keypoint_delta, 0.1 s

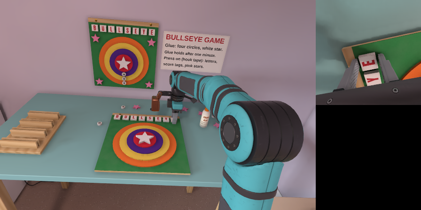R 129 575 822, 0 100 0, 3 0 -100, 41. Camera 600, 4 52 86, 100 -8 0

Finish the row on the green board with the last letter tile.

R500502500500500505500500494
